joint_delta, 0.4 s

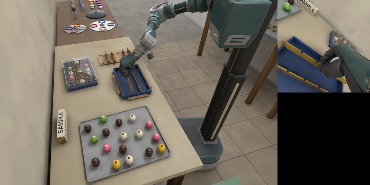R joints 64 30 -87 106 -155 68 -110, 545 30 910, 11 1 -99, 96 27 10, 0, tips 15 40 124, 23 53 125, 6 53 125, -10 42 56, -22 42 51. Torso joints 755. Base. Camera 507 874 1559, -3 -73 -68, -100 3 0

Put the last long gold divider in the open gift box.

R493495495490491490500500t501513495i499494498m499493497r500500500l500500500 B500500500
